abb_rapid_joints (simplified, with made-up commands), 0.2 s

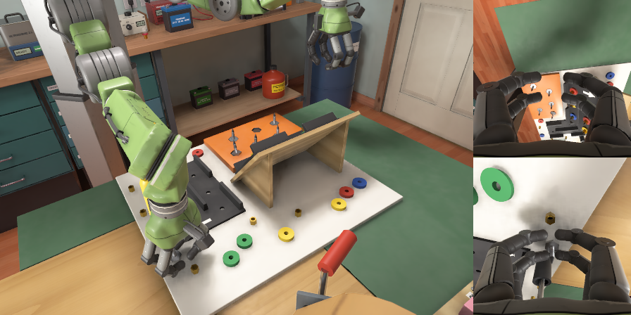R joints 41 -9 55 47 137 120 -152, 376 -468 20, -10 4 -99, -35 -94 0, 9, tips 18 -13 131, 18 12 131, -18 12 131, -18 -12 130. L joints -14 21 43 52 114 155 -101, 585 69 204, 1 0 -100, 65 -76 0, 30, tips 18 23 131, 18 -23 131, -18 -23 131, -18 23 131. Torso joints 811. Base. Camera 636 -791 529, -29 76 -59, 95 31 -7
T_ROB_R: MoveAbsJ [41.3,-9.4,54.6,46.6,136.8,120.5,-152.0], v10, fine, tool0;
T_ROB_R: g_MoveTo 8.9;
T_ROB_R: Set_thumb [18.4,-13.2,130.9];
T_ROB_R: Set_index [18.4,11.7,130.9];
T_ROB_R: Set_middle [-18.4,11.7,130.6];
T_ROB_R: Set_ring [-18.4,-12.1,130.5];
T_ROB_L: MoveAbsJ [-14.3,20.8,42.5,52.5,114.0,154.7,-101.1], v10, fine, tool0;
T_ROB_L: g_MoveTo 29.9;
T_ROB_L: Set_thumb [18.4,22.7,130.8];
T_ROB_L: Set_index [18.4,-23.2,130.7];
T_ROB_L: Set_middle [-18.4,-23.2,130.7];
T_ROB_L: Set_ring [-18.4,23.2,130.7];
Set_torso [811.0];
Set_base [0.0,0.0,0.0];

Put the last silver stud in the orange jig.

T_ROB_R: MoveAbsJ [41.3,-9.4,54.6,46.7,136.9,120.4,-151.9], v10, fine, tool0;
T_ROB_R: g_MoveTo 0.8;
T_ROB_R: Set_thumb [18.4,-10.0,130.9];
T_ROB_R: Set_index [18.4,6.7,130.9];
T_ROB_R: Set_middle [-18.4,6.7,130.6];
T_ROB_R: Set_ring [-18.4,-7.1,130.5];
T_ROB_L: g_MoveTo 29.8;
T_ROB_L: Set_thumb [18.4,22.6,130.7];
T_ROB_L: Set_index [18.4,-22.9,131.0];
T_ROB_L: Set_middle [-18.4,-22.9,131.0];
T_ROB_L: Set_ring [-18.4,22.9,131.0];
Set_base [0.1,0.0,0.0];
